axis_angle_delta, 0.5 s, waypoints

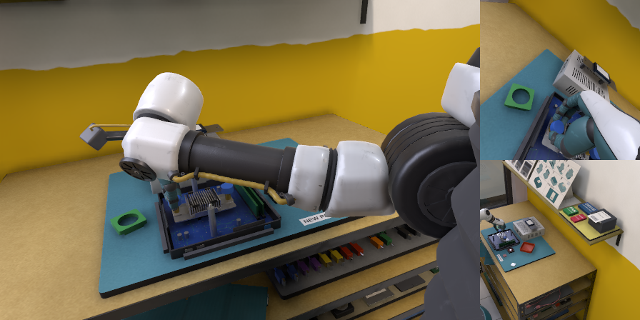R 501 -295 66, 0 0 -100, 57 -82 0, 16, tips 18 31 124, 24 62 125, 6 62 124, -10 42 56, -22 42 51. Base. Camera 234 118 356, 28 -86 -42, -96 -27 -7

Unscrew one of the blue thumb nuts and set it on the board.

position: 0.1 -0.1 0.0; rotation: 0.00 0.01 1.00 45.0; gripper: 0.2; thumb: -0.5 1.6 -0.6; index: -0.1 -0.7 -0.2; middle: 0.0 -0.7 -0.3; ring: 0.0 0.1 -0.1; little: 0.1 0.0 0.0
base: 0.0 0.0 0.0
